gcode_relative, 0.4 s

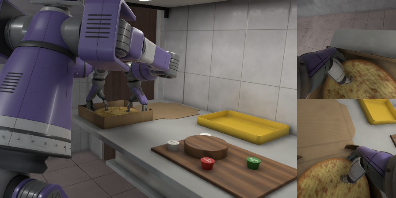R 574 -88 32, 1 46 -89, 10 -88 -46, 42, tips 15 20 124, 21 78 126, 4 75 126, -13 78 122. L 555 76 31, 12 -45 -89, 10 -88 46, 42, tips 15 -20 124, 21 -78 126, 4 -76 126, -13 -78 122. Base. Camera -681 -506 381, 94 26 -21, 27 -96 3

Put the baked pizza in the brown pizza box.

T1 G91 G1 X-0.5 Y1.0 Z3.8 A0.9 B-0.1 C-0.1 S96.0
T1 M100 (thumb) -0.1 -29.5 -2.2
T1 M100 (index) 0.0 31.5 -3.3
T1 M100 (middle) -0.1 32.0 -1.3
T1 M100 (ring) 0.0 27.6 -0.2
T2 G91 G1 X0.1 Y-0.7 Z4.0 A-0.7 B-0.3 C0.1 S96.0
T2 M100 (thumb) -0.1 29.8 -1.2
T2 M100 (index) 0.0 -31.4 -3.2
T2 M100 (middle) -0.1 -29.9 -0.3
T2 M100 (ring) 0.0 -24.3 -0.5
